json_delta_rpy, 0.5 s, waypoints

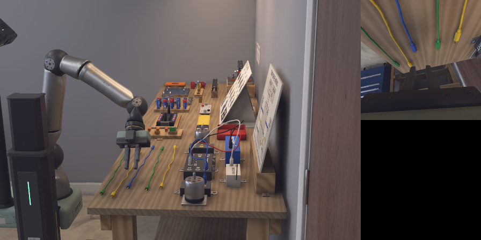R -211 -381 79, -64 1 -77, -13 -99 9, 21. Base. Camera -1801 -705 670, 96 9 -26, 9 -100 -2

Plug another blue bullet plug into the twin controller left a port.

{"arm": {"position": {"x": 2.2, "y": 8.9, "z": -31.8}, "rotation": {"roll": 5.8, "pitch": 4.9, "yaw": 5.3}}, "base": {"forward": -0.2, "left": 0.1, "turn_left": 0.0}}
